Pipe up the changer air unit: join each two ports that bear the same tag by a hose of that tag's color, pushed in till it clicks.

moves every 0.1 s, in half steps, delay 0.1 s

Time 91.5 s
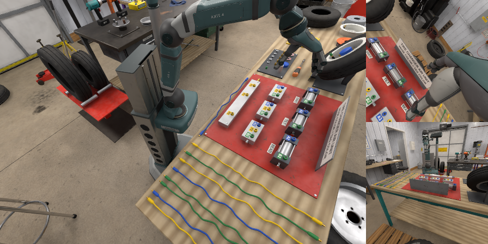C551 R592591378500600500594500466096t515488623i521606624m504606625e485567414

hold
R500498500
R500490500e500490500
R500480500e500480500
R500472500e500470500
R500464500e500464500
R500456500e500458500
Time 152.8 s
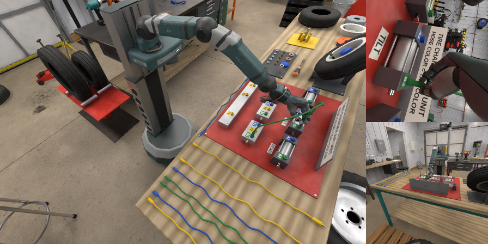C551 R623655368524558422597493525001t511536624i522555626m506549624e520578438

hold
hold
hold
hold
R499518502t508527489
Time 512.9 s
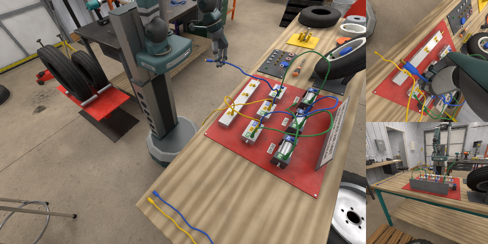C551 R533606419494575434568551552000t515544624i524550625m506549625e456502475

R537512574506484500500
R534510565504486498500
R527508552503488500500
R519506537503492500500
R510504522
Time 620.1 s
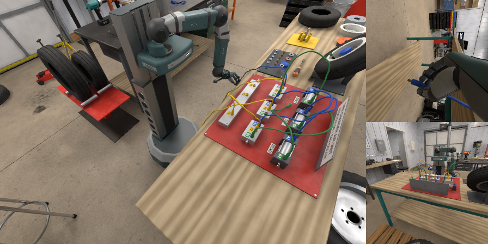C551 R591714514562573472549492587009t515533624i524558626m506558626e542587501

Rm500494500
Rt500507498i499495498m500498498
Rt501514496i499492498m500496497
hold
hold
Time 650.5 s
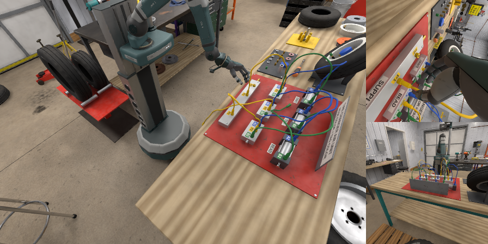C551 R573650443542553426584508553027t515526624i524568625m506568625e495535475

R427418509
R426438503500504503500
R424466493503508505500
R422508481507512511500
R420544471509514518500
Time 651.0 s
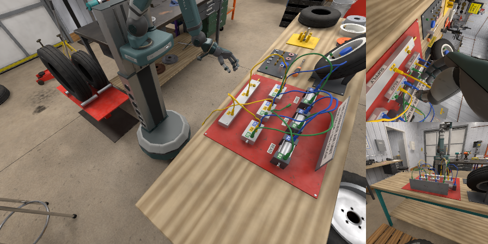C551 R554633445538554425586509550027t515526624i524568625m506568625e477517480

R418562464510516519500
R419564462509518518500
R419564462510518516500
R421566464511518518500
R426572466510518516500
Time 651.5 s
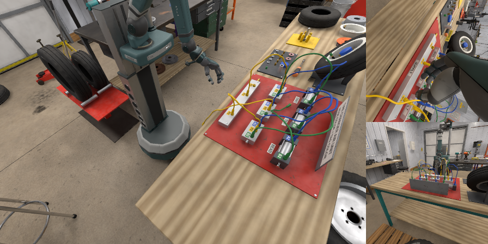C551 R532647437519565426590518539027t515526624i524568625m506568625e478520472

R432578468508516512500
R445582475506514508500
R459586481505512504500
R474588488502508501500
R482590493498504499500
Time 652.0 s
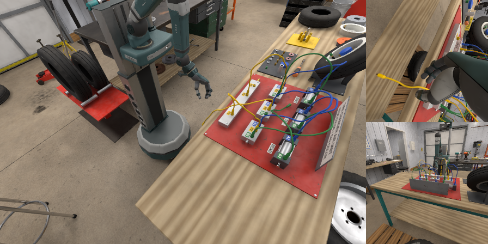C551 R516668430503571429593524528027t515526624i524568625m506568625e486533459

R493590496497502495500
R497588500495500493500
R499582502497500495500
R499572502497500495500
R500556500
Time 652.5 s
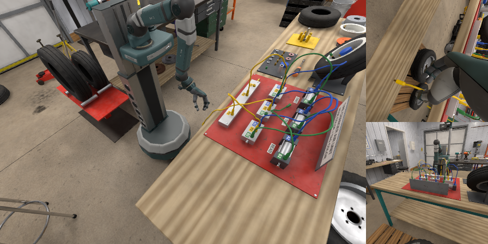C551 R513692429504569428594522526027t515526624i524568625m506568625e496559450

R502538501497500497500
R502518501
R500506503
R500500500500500500500
hold
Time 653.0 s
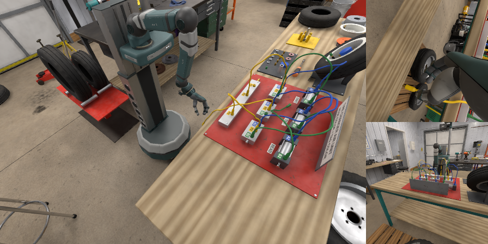C551 R513701429505568427595520525027t515526624i524568625m506568625e499570448

hold
R504508495497498500500
R505520488494498500500
R507532480492498501500
R512538474490496499500
R512532471491498498500
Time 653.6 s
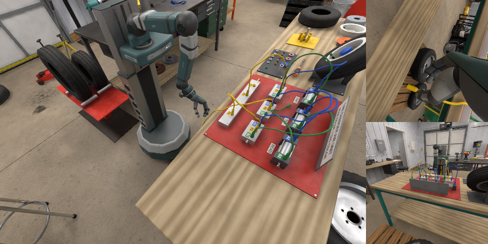C551 R514704427506565424594521526027t515526624i524568625m506568625e499574447

R509522471496502499500
R508512472
R505506475499502502500
R504502483500502500500
R503500487
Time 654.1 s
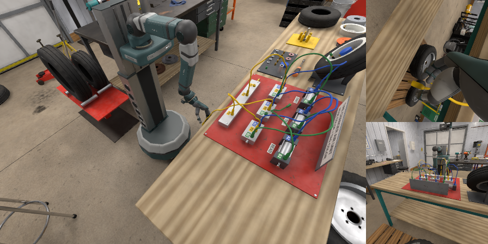C551 R517710419506561421594522524027t515526624i524568625m506568625e497580444

R501500493500502500500
hold
hold
Rt500505500i500496500m500495500
hold
Ri500496500
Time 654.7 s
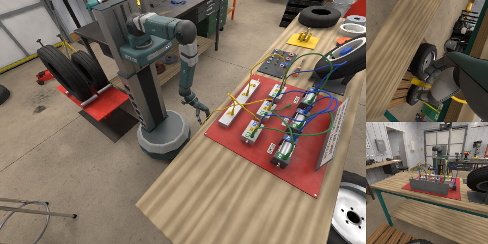C551 R517710418505562421595522523025t515526624i524567625m506567625e497580443

Rt500504500i500495500m500495500
Rt500503500m500495500
Rt500503500i500495500m500495500
Rt500504500i500495500m500495500
Rt500504500i500495500m500495500
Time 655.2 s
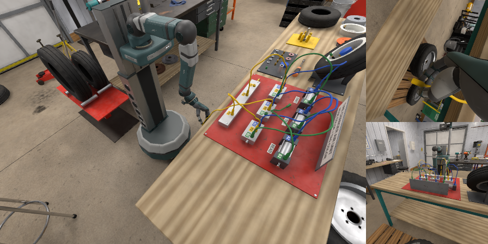C551 R517710418505562421595522523012t515533624i524560625m506559625e497580443

Rt500499500i500499500m500495500
Rm500495500
Rm500495500
Rm500495500
Rt500502500i500499500
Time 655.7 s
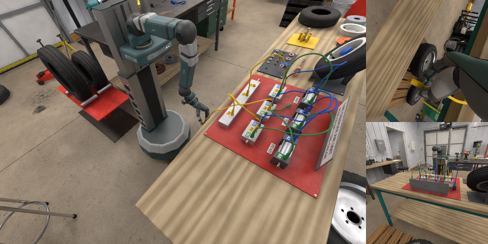C551 R517710418505562421595522523008t515532625i524558626m506552626e497580443

Rt501508498i499496499m500497498
Rt501512497i499495498m500496497
Rt501510498i499496499
Rt501510498i500496499
Rt501512497i499495499
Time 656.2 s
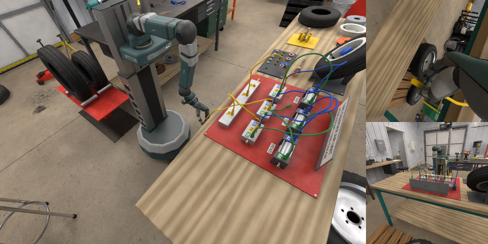C551 R517710418505562421595522523005t515533624i523556625m507550625e497580443

Rt501513496i499494498m499494497
Ri499493498m499493497
hold
hold
R500476500t502516495i498492497m498492496
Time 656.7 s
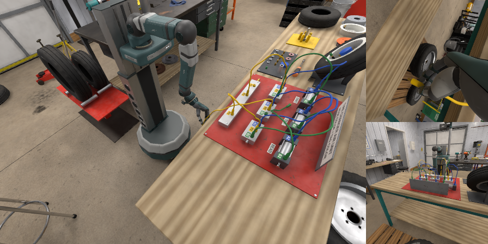C551 R517710418505562421595522523004t515534625i524556626m507551626e497580443

R500448500t502517495
R499420502m499491496
R499402502498500499500
R497392500t502518494i498491497
R497390500t502521493i498490497m498490495
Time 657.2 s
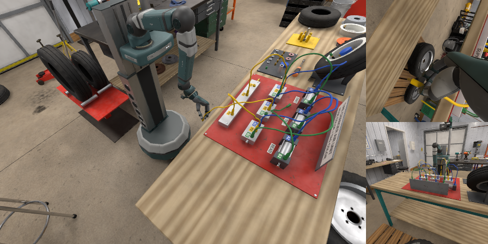C551 R517694418505561421595522523004t515534625i524555626m507550626e495565445

R497392500t502523492i498489496m498489494
R500392500t502524491i497488495m498488493
R509394505498498499500
R518398513498494499500
R536408526497490497500
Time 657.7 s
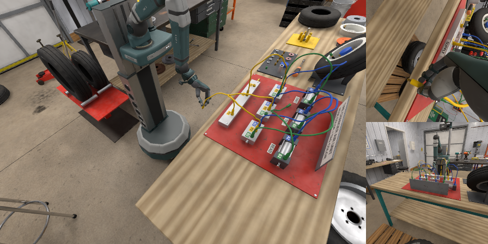C551 R517666419506561421595521524003t514534625i524555626m505550626e485536454

R553422537498486496500
R569442546497482495500t503518494i498491497m501491496
R578456553497478495500t502513496i499494498m501493497
R585466557497478495500
R587470558498478493500t502515495i499492497m500492496
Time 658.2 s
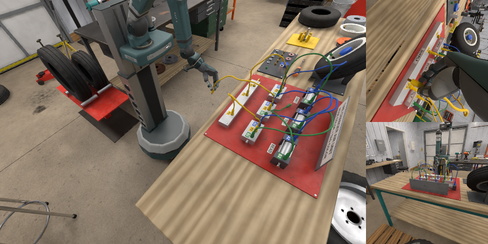C551 R532647429519559421591519536003t514534625i524555626m506550626e478522468

R586474560498480493500t502518495m500491496
R586476560498480493500t502519494i498491497m499491495
R587474561498480493500
R587474561498482493500t502520493m498490494
R587476561498482493500i497490496
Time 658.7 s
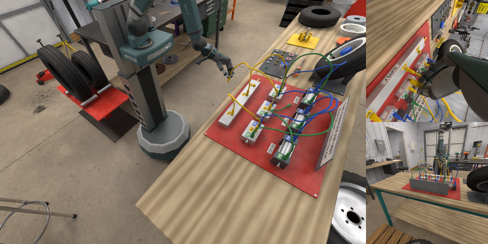C551 R555639444536555425584515552003t515534625i525555626m506550626e482521478

R590478558499484492500
R593486551499486492500t502522492i497489496m497489494
R597498541500488494500t502524491i497488495m497488493
R595522518498492496500t502525491m498487493
R589544497
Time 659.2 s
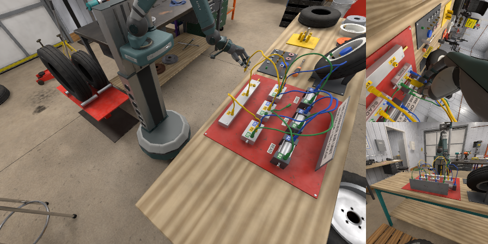C551 R580635457549552430578511562002t514535625i524555626m503548625e489526484

R570560486500500497500
R546566486
R522564493
R507556498
R500542500t502521492i497489495m500491495
